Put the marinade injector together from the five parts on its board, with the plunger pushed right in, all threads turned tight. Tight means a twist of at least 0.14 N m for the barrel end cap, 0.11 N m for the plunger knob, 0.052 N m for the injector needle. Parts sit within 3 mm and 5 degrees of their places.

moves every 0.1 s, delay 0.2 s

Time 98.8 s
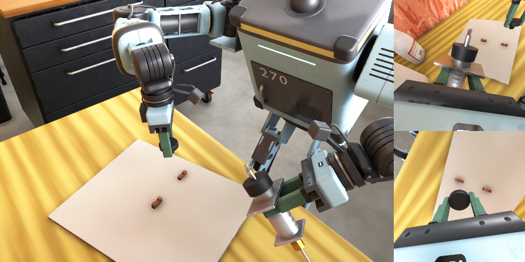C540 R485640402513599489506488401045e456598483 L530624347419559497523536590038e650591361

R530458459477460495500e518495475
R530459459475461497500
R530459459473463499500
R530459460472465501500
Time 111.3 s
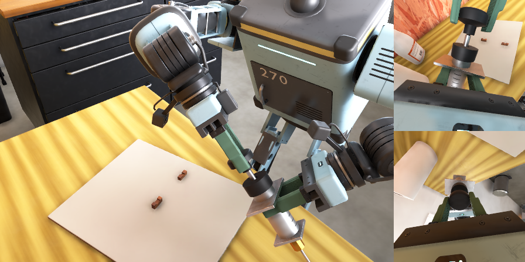C540 R520607356555572457520538590044e485586454 L530624347419559497524537590038e650591361

R499499500530539477500
R499500500529538478500
R499500500522529483500
R499500500514518489500
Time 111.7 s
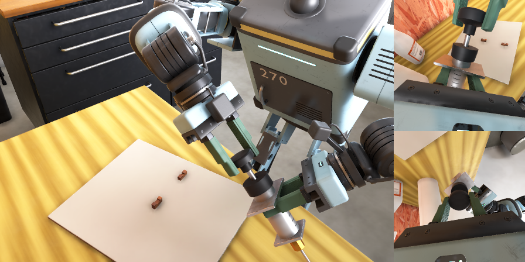C540 R520607356555572457573483566044e486583455 L530624347419558497523537590038e650591361

R499500500507509495500
hold
R500500501500501500500
hold
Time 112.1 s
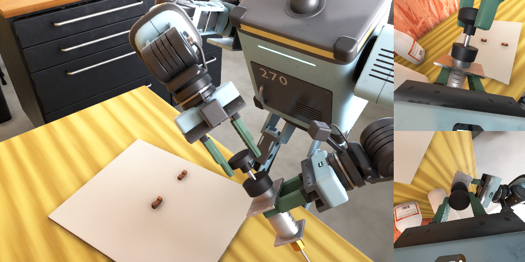C540 R520607356555572457582462542044e486582455 L530624347419558497523537590038e650591361

hold
R499500500500500500511
hold
hold
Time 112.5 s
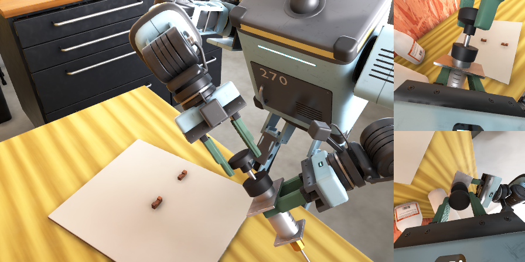C540 R520607356555571457582462542045e486582455 L530624347419558497523537590038e650591361

hold
R501499500499498502500
R501500500492490507500
R501500500484480512500
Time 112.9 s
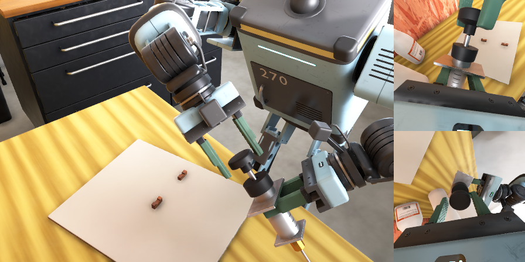C540 R519608356555571457582462542055e486582455 L530624347419558497523537590038e651591361

R500501500477470518500
R500500500471462523500
R501499500468459525500
R500500500468459525500
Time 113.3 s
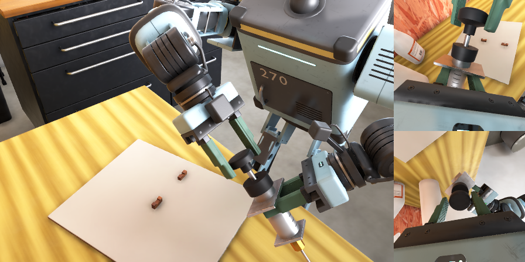C540 R519608356555572457565495575055e486583455 L530624347419558497523537590038e651591361

R500500501468458526500
R500500501467458526500
R501500500467458525500
R500499500468459525500
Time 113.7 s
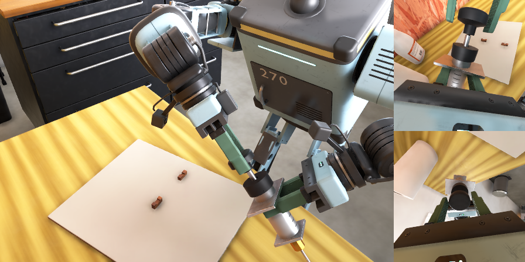C540 R520607356554572457500551586055e486586454 L530624347419558497523537590038e651591361

R500499500468459525500
R500500500468458525500
R501500500467458525500
R501500500467459525500
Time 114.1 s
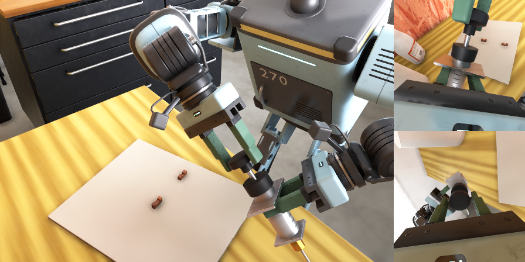C540 R520607356555572457435569533055e485588453 L530624347419558497523537590038e651591361

R500500500467459525500
R500500501468458525500
R500499501468458526500
R500500500467459526500
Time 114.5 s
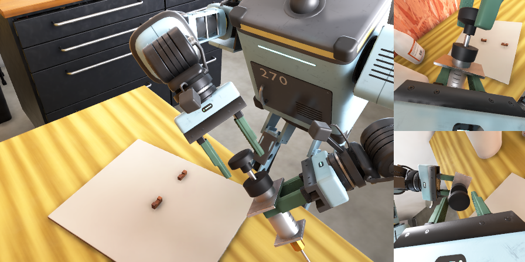C540 R520607356555571457418536455055e485591453 L530624347419558497523537590038e651591361

R500500500467459525500
R500500500468458525500
R500500500468458526500
R501500500468459525500
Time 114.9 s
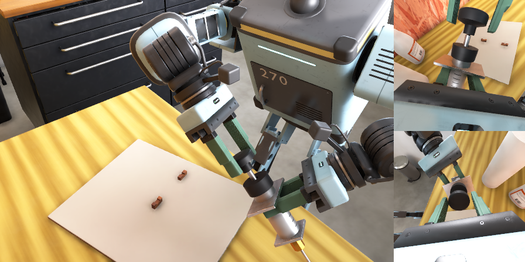C540 R520607356555571456461476411055e485593452 L530624347419558497523537590038e651591361

R500500501468459525500
R500500501468458525500
R500499500468458526500
R500499500469460525500
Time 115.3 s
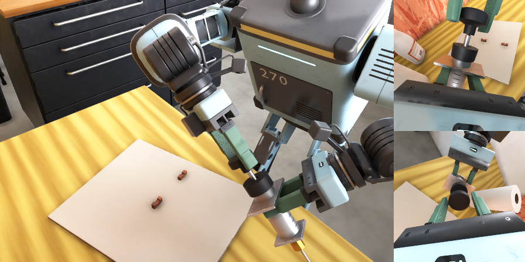C540 R520608356555572457533434432055e486595452 L530624347419558497523537590038e651591361

R500500500475468520500
R500500500482477514500
R500500500490488507500
R500500501497496502500
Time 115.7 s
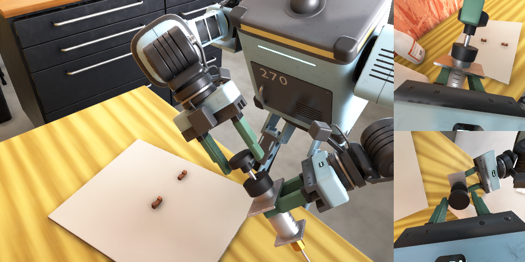C540 R520607356554572457577437491055e487595451 L530624347419558497523537590038e651591361

hold
hold
R501500500500500500485
hold
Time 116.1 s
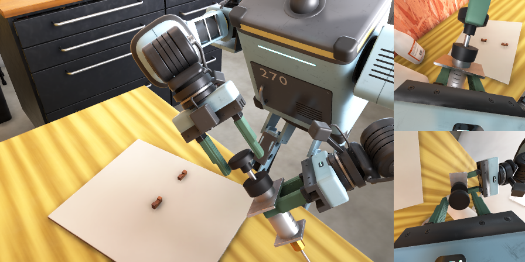C540 R520607356555572457580440500055e486596451 L530624347419558497523537590038e651591361

R500500500
hold
R500500500502502499500
R500500500508510494495
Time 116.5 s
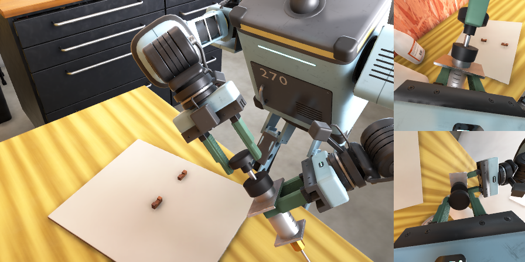C540 R520607356555572457580440501045e486596451 L530624347419558497523537590038e651591361

R500500500515520488500
R500500500523529482500
R500500500528535478500e499494503
R501500501529538477500
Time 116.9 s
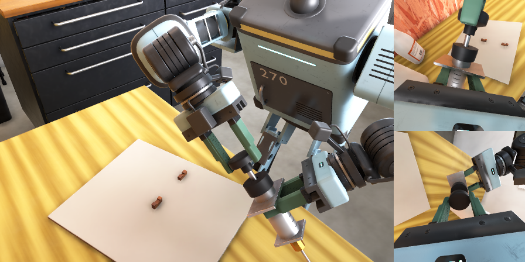C540 R520608356555572457569432474044e486595451 L530624347419558497523537590038e651591361

R501499501530539477500
R500499500530539476500
R500500500530539476500
R500500500530539476500
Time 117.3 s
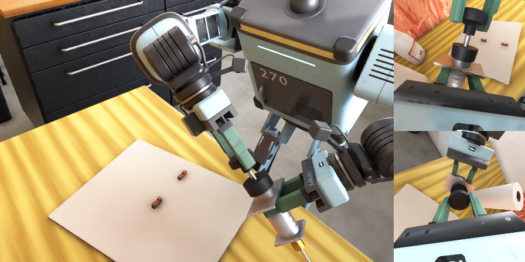C540 R520607356555572457512442419044e486593452 L530624347419558497523537590038e651591361

R500499500530539476500
R500499500530538476500
R501500500530538476500
R500500500530539476500
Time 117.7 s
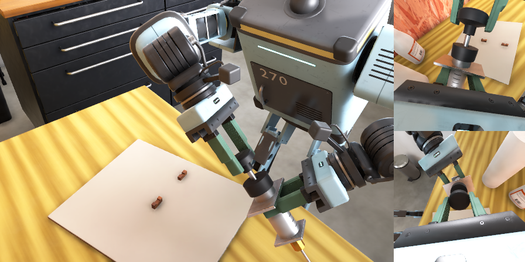C540 R520607356555572457447490416044e485592452 L530623347419558497523536590038e651591361

R500499500530539476500
R500499501530539476500
R501500501530539476500
R501500500530538476500
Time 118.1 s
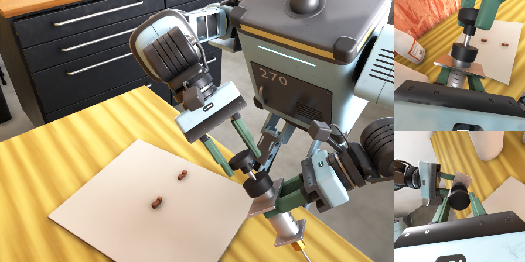C540 R520607355554572457416544468044e485590453 L530624347419559497523536590038e650591361

R500499500530538476500
R500499500529539476500
R500500500529539475500
R500500500529539475500
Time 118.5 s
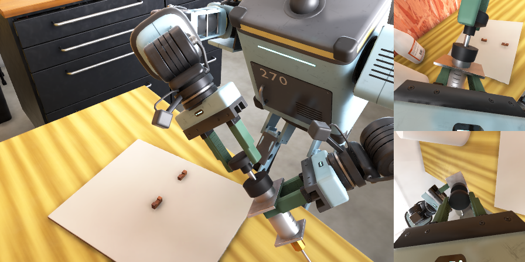C540 R520607356554573457439569540044e485588453 L530624347419559497523537590038e650591361

R500499500529539476500
R500499500529539476500
R500500499529539476500
R500500499529539476500
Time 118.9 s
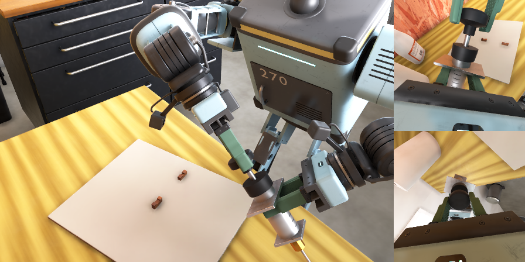C540 R520608356554573457502549587044e486586454 L530624347419559497524537590038e650591361

R500499500529540476500
R500500500529540476500
R500500500528537478500
R499500500522529483500
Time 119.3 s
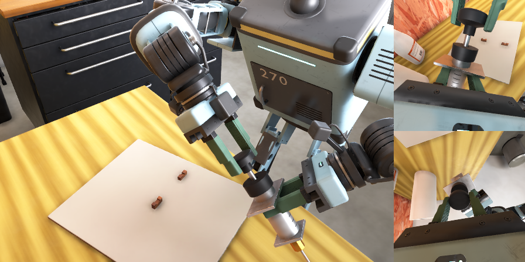C540 R520607356555572457564497577044e486584455 L530624347419558497524537590038e650591361

R500500500514519489500
R500500500507509495500
hold
hold
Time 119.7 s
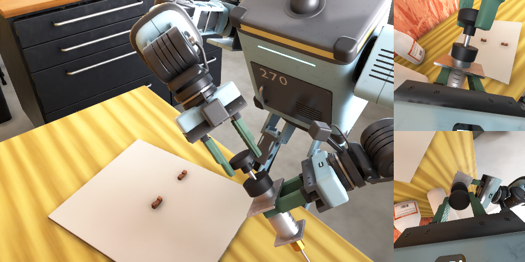C540 R520607356555572457582463543044e486582455 L530624347419558497523537590038e651591361

hold
R500500500500500500511
hold
hold
hold
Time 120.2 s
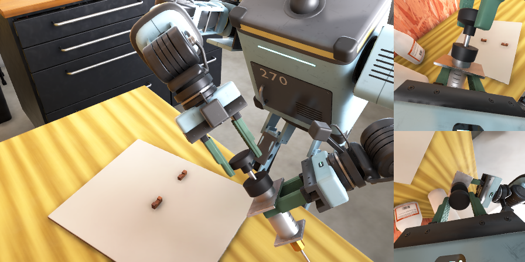C540 R520607356555572457582462542051e487582455 L530624347419558497523537590038e651591361

R500500500496495504500
R501501500488485509500
R501501500480475515500
R500500500473466521500
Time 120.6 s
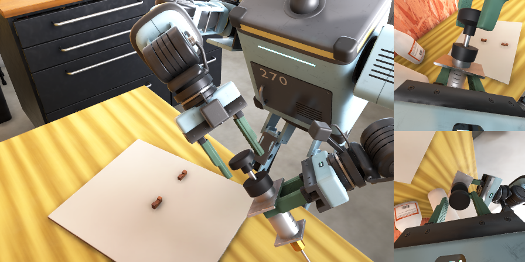C540 R520607355554572457582465545055e487582455 L530624347419558497523537590038e651591361

R500499500469460524500
R500500500468458525500
R500500500468458525500
R501499500468459525500
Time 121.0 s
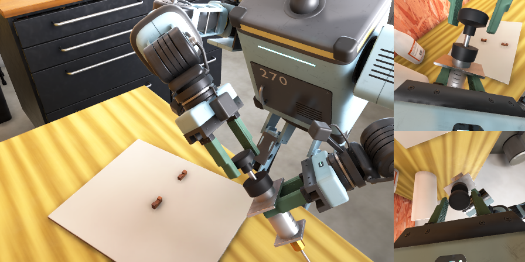C540 R520608355555572457553511584055e486584454 L530624347419558497523537590038e651591361

R501500501468459525500
R501500501467458526500
R500499500467458526500
R500500500468458525500
